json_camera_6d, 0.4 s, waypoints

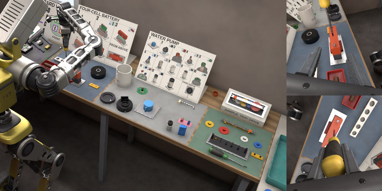R -425 -293 1947, -11 74 67, -19 -67 71, 29. L -559 -280 2042, 74 67 1, -63 71 -33, 50. Base. Camera 1381, 11 -74 -67
{"right": {"position": [-0.425, -0.293, 1.947], "rotation": [-0.975, 0.051, -0.216, -0.194, -0.672, 0.715], "gripper": 0.029}, "left": {"position": [-0.559, -0.280, 2.042], "rotation": [0.227, -0.234, -0.946, -0.628, 0.707, -0.325], "gripper": 0.050}, "base": [0.000, 0.000, 0.000]}

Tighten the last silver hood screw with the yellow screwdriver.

{"right": {"position": [-0.449, -0.303, 1.955], "rotation": [-0.430, 0.569, -0.701, -0.897, -0.359, 0.258], "gripper": 0.000}, "left": {"position": [-0.559, -0.279, 2.042], "rotation": [0.227, -0.234, -0.946, -0.628, 0.707, -0.325], "gripper": 0.050}, "base": [0.000, 0.000, 0.000]}
